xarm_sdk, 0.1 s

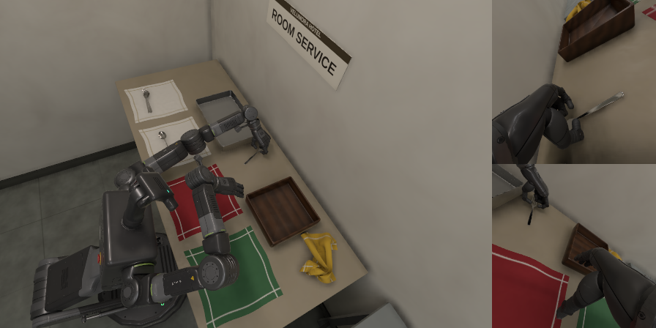R 503 36 938, 0 0 -100, 100 0 0, 96, tips 15 -12 123, 21 106 124, 4 106 125, -13 107 122, -28 104 102. L 758 286 823, 0 0 -100, -49 87 0, 12, tips 18 -28 106, 18 -66 108, 6 -43 74, -10 -40 66, -21 -39 60. Base. Camera 354 -429 1875, 24 51 -82, 94 -32 8
right.set_servo_cartesian([502.7, 35.8, 937.9, -179.9, 0.1, 90.0])
right.set_gripper_position(850)
right.move_thumb(14.9, -12.0, 123.1)
right.move_index(21.1, 105.6, 124.2)
right.move_middle(3.9, 106.3, 125.3)
right.move_ring(-12.6, 106.7, 121.6)
right.move_little(-28.2, 104.3, 102.2)
left.set_servo_cartesian([757.9, 285.9, 823.4, 179.7, -0.2, -150.7])
left.set_gripper_position(103)
left.move_thumb(17.8, -28.0, 106.3)
left.move_index(17.6, -65.9, 107.9)
left.move_middle(6.2, -43.4, 74.1)
left.move_ring(-10.1, -40.4, 66.1)
left.move_little(-21.1, -39.2, 59.7)
base.move(0.0, 0.0, 0.0)

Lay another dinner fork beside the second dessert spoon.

right.set_servo_cartesian([502.7, 35.6, 937.9, -179.9, 0.1, 89.9])
left.set_servo_cartesian([755.5, 286.7, 815.2, 180.2, 0.0, -150.7])
left.set_gripper_position(104)
left.move_thumb(17.9, -28.0, 106.2)
left.move_index(17.6, -65.8, 107.8)
left.move_middle(6.2, -43.4, 73.4)
left.move_ring(-10.2, -40.6, 66.0)
left.move_little(-21.6, -39.2, 59.1)
